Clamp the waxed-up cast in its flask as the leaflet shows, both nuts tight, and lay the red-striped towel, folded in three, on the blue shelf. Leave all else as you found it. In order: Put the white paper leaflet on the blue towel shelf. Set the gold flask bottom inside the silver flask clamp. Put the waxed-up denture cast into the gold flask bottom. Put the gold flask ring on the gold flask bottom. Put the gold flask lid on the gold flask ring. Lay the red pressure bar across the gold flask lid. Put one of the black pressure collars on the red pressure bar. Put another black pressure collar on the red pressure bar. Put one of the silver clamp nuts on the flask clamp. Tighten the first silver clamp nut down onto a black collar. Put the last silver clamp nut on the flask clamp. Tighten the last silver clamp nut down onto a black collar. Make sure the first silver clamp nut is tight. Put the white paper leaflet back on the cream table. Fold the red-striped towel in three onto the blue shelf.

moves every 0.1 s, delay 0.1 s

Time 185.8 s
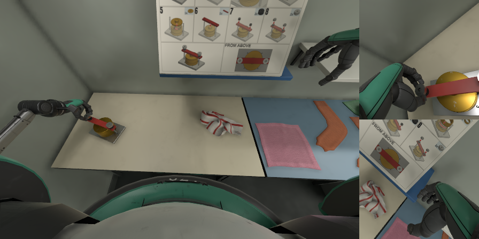C556 R601559333500600500486500599065t515507624i521586626m504586625r487587622l472589609e624561245 L385634346499600499498499400021t513471624i523435625m506435625r491460559l479460553e386570240 E502555

L501499500500548499500t504483495r499499499l500499499
L502498501501537499500
L503498501501518499500
Lm501505498r500498499l500499499
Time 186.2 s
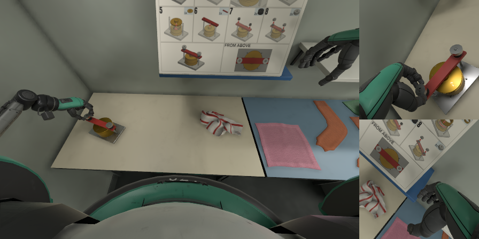C556 R601559333500600500486500599065t515507624i521586626m504586625r487587622l472589609e624561245 L384634346499600499434499425021t515472624i523435625m505436625r490459557l478459552e387569251 E502555

hold
L502498499500500500500t502483495i499508498
L502499500500498500500t501492498i500504499m500503499r500501500
L502499500500494500500t501500500i499500500m499501500l500501501
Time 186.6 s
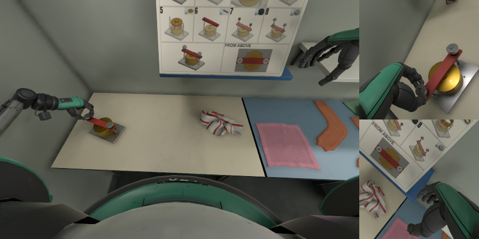C556 R601559333500600500486500599065t515507624i521586626m504586625r487587622l472589609e624561245 L385634346500600500431500428022t515472624i523435625m506436625r490457556l478458551e388569253 E502555

L502499499500481500500t501501500i500499500m499499500
L502500499500464500500t501501500i500498500m500498500
L502500499500454500500t501501500i500497500m500497500e497501469
L502499500501452500500t501501500i500497500e510518473
